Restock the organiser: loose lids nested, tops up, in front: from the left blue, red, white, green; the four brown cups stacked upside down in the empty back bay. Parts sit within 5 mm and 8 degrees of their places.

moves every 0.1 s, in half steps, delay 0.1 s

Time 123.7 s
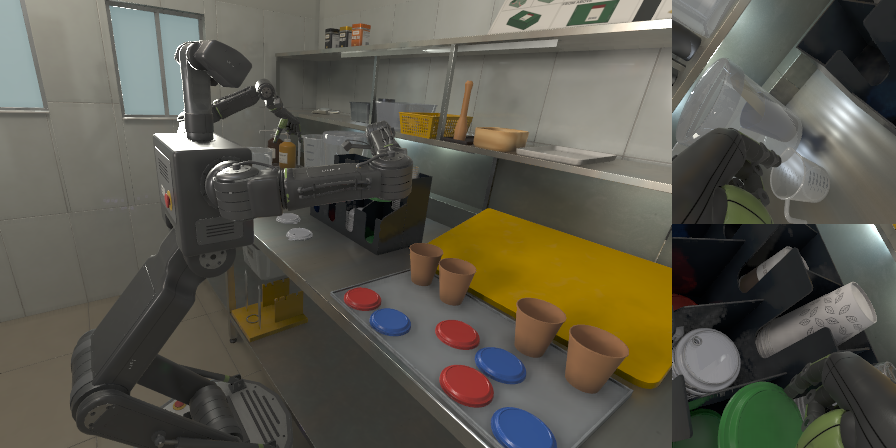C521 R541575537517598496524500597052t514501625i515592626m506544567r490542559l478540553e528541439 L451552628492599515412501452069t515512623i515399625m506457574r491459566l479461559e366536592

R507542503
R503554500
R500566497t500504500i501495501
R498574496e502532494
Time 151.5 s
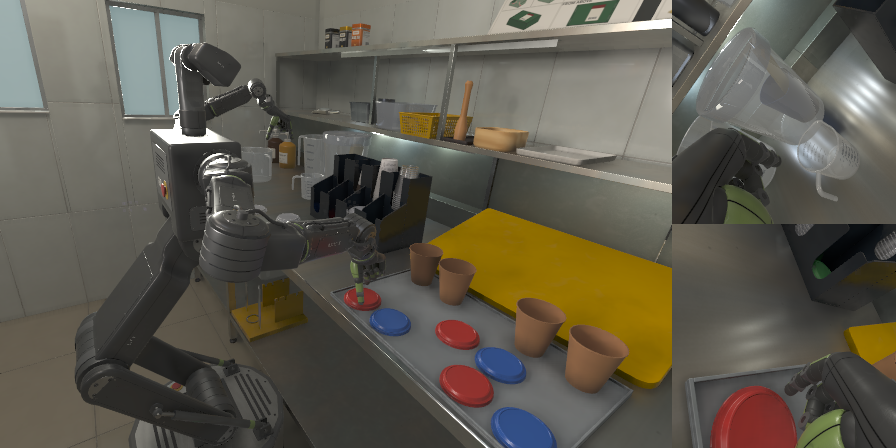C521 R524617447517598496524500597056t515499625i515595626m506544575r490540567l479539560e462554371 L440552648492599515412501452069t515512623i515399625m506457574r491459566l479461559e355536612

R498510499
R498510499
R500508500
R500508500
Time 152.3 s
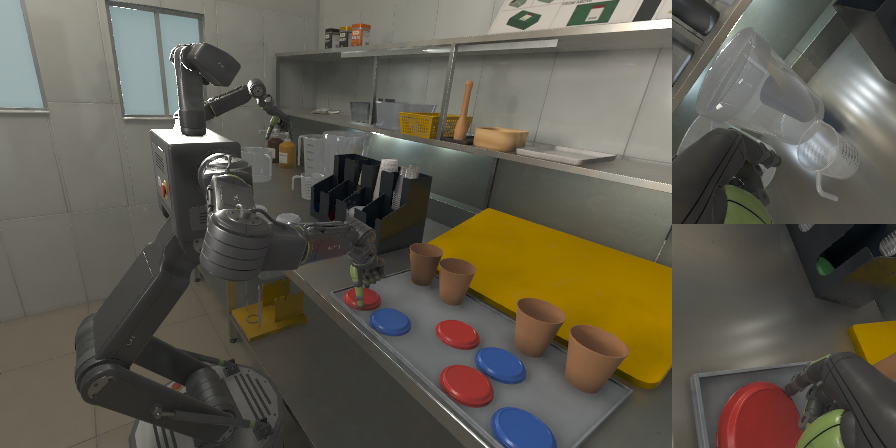C521 R524619447517598496524500597056t515498625i515595625m506544575r490540567l479539560e463554371 L440552648492599515412501452069t515512623i515399625m506457574r491459566l479461559e355536612

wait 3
Rt501503500i500497500
R500498500501500498500t500505500i500495500
hold
Rt500501500i500499500
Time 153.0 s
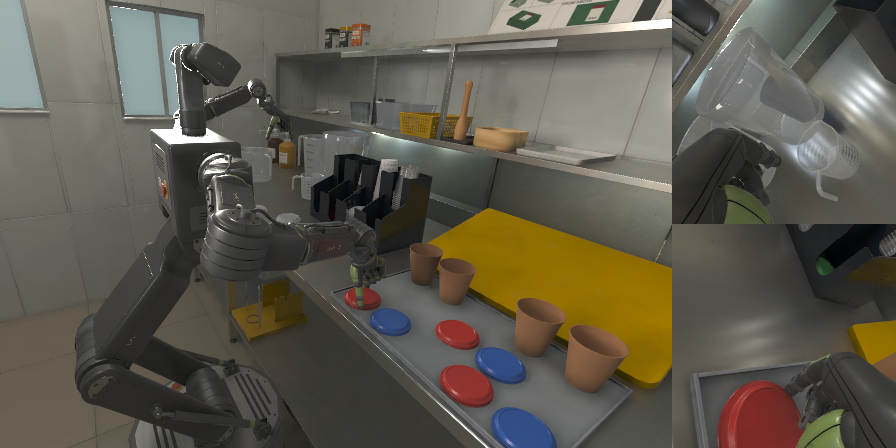C521 R524619447518598496524499597052t515501624i515592625m506544575r490540567l479539560e463554371 L440552648492599515412501452069t515512623i515399625m506457574r491459566l479461559e355536612

Rt500505501i500495501m500500498r500500498l500500498
Rt500506501i500494501m500500497r500500497
Ri500493501m500500497r500500497l500500497
Rm500500497r500500497
Rm500500497r500500497l500500498
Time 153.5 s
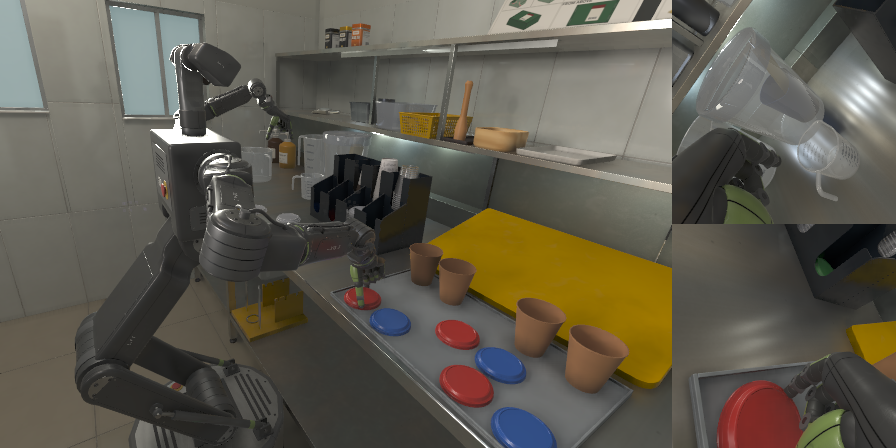C521 R524619447518598496524499597051t515501625i515591626m506544571r490540563l479539557e463554371 L440552648492599515412501452069t515512623i515399625m506457574r491459566l479461559e355536612

Rt501506500m500500497r500500497l500500498
Rm500500497r500501498l500501498
R501496498
R501494498
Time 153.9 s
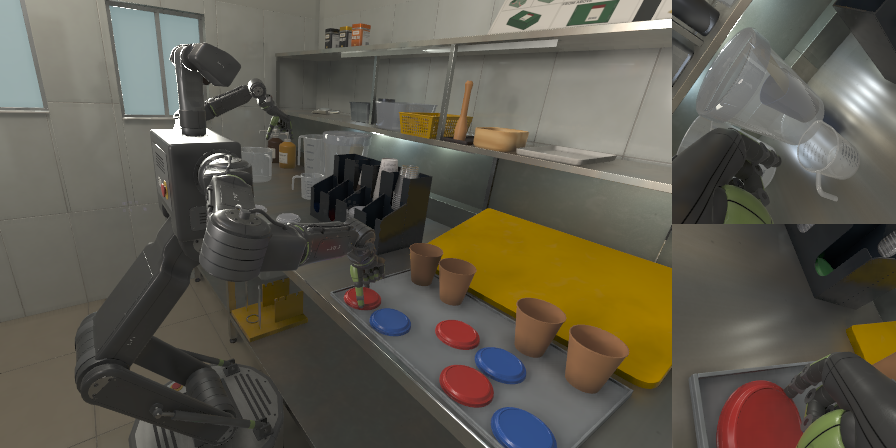C521 R524619447518598497524499597051t515501624i515591626m506544568r490540560l478540555e463554371 L440552648492599515412501452069t515512623i515399625m506457574r491459566l479461559e355536612

R500490500t500506500m500500499r500501499l500500499
R499486502
R499480502
R498470506
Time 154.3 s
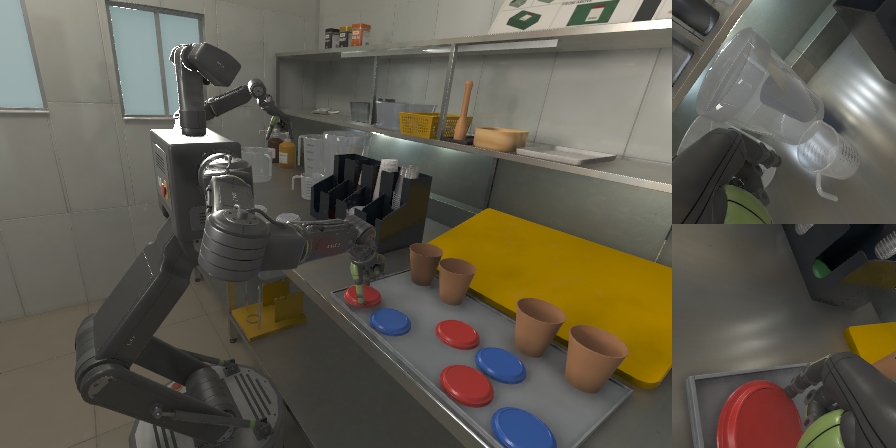C521 R524616447518598497524499597051t515501624i515591626m506544566r490541559l478540554e462554371 L440552648492599515412501452069t515512623i515399625m506457574r491459566l479461559e355536612

R495456522
R492444542
R486442566
R482444583
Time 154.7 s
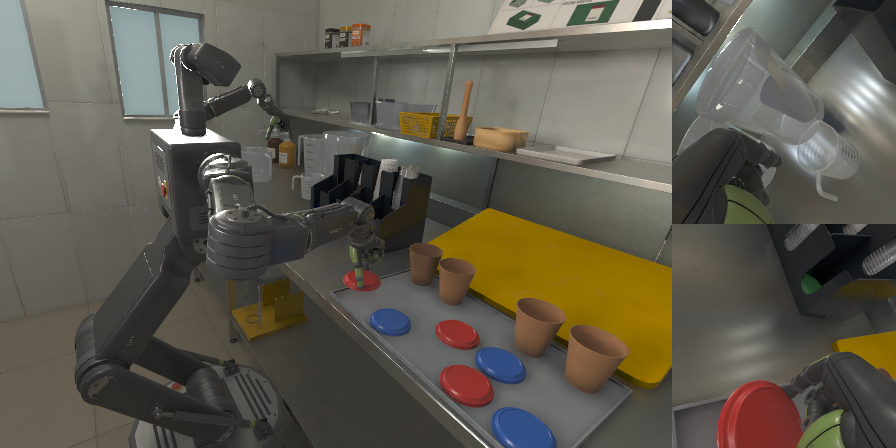C521 R522605456518598497524499597051t515501624i515591626m506544566r490541559l478540554e467553372 L440552648492598515412501452069t515512623i515399625m506457574r491459566l479461559e355536612

R481452595
R478458601
R478464601500502500500
R480466602
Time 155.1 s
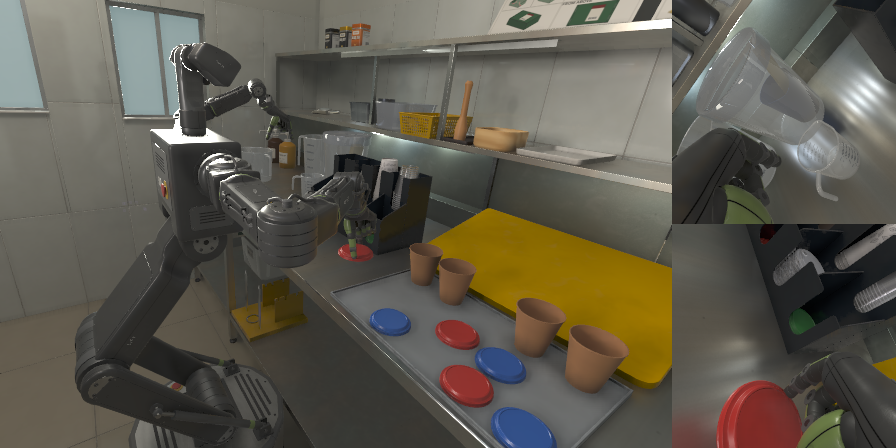C521 R517596478517598496524499597051t515501624i515591626m506544566r490541559l478540554e486551382 L440552648492598515412501452069t515512623i515399625m506457574r491459566l479461559e355536612

R479468603
R479468603e587474596
R480470605e578464604
R482470603
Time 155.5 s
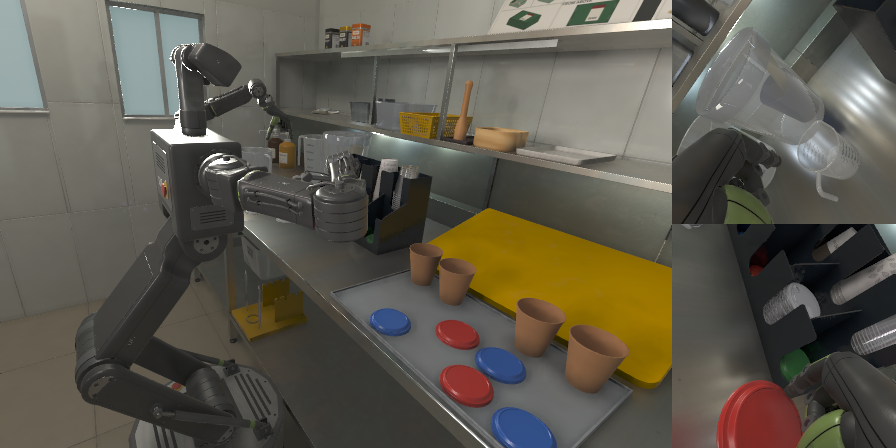C521 R514590498517599496524500597051t515501624i515591626m506544566r490541559l478540554e501548397 L440552648492598515412501452069t515512623i515399625m506457574r491459566l479461559e355536612

R480472605
R480472605t499506501i501495500
R482474606
R483474604
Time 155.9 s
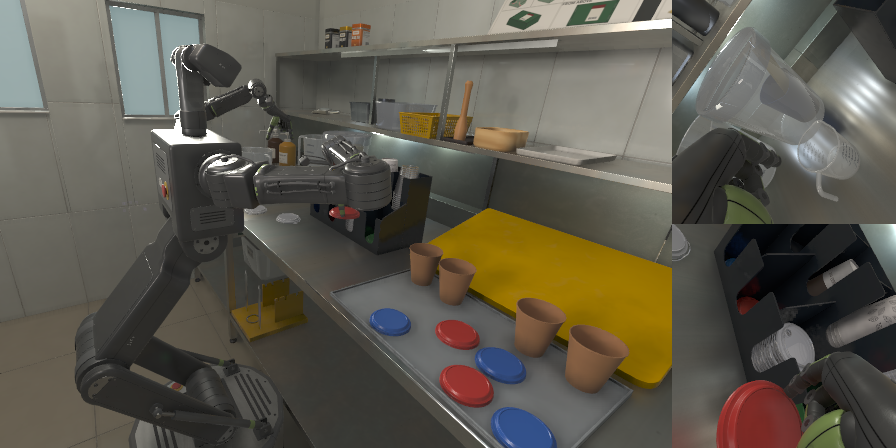C521 R509584524516599496524500597051t514501624i515591626m506544566r490541559l478540554e516540428 L440552648492599515412501452069t515512623i515399625m506457574r491459566l479461559e355536612

R485476606
R486476607e504474611
R488478605
R490478605
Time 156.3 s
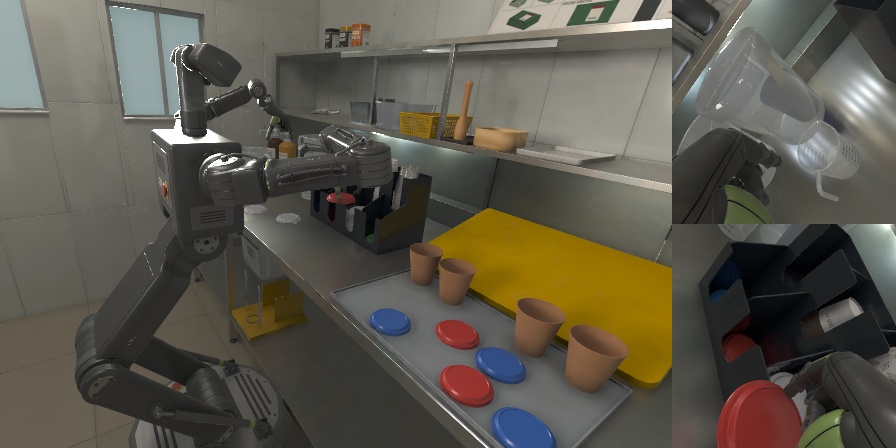C521 R507579548516599496524500597051t514502625i516592625m506544566r490541559l478540554e517535452 L440552648492599515412501452069t515512623i515399625m506457574r491459566l479461559e355536612

R495480606
R500482605
R510486600
R516488589
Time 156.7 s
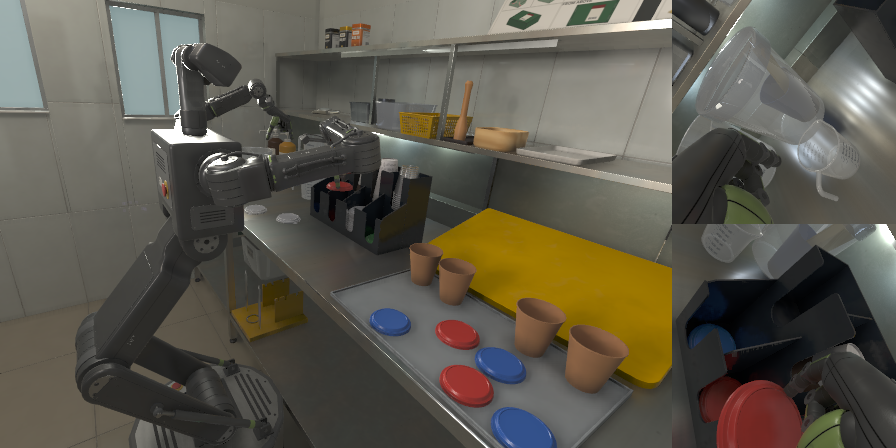C521 R507576571516599496524500597051t514502625i516592625m506544566r490541559l478540554e512534474 L440552648492599515412501452069t515512623i515399625m506457574r491459566l479461559e355536612

R517492565t501506500
R516496538e481498536
R512496514
hold
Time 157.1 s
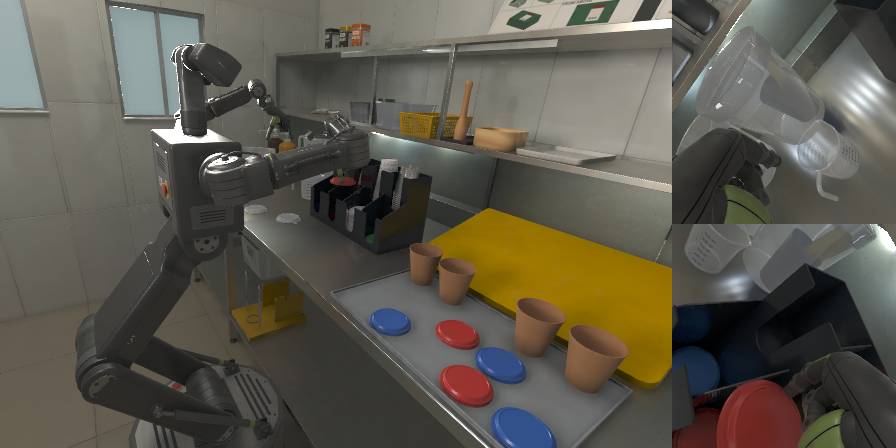C521 R510575581516599496524500597051t515502624i516592625m506544566r490541559l478540554e508534483 L440552648492599515412501452069t515512623i515399625m506457574r491459566l479461559e355536612

hold
hold
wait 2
R499498494
hold
